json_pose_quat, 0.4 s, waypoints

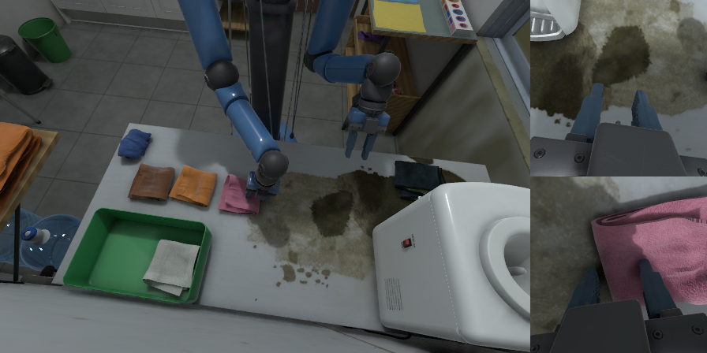R 490 43 774, 0 -21 -98, 3 -98 21, 49. L 390 320 951, 53 0 -85, 0 -100 0, 36. Base. Camera 806 102 1540, -45 -5 -89, -15 99 2
{"right": {"position": [0.490, 0.043, 0.774], "rotation": [0.105, 0.994, 0.017, 0.000], "gripper": 0.049}, "left": {"position": [0.390, 0.320, 0.951], "rotation": [0.001, -0.961, 0.000, -0.278], "gripper": 0.036}, "base": [0.000, 0.000, 0.000]}

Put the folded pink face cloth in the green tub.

{"right": {"position": [0.490, 0.045, 0.768], "rotation": [0.104, 0.994, 0.022, 0.002], "gripper": 0.048}, "left": {"rotation": [0.002, -0.961, 0.000, -0.277]}}
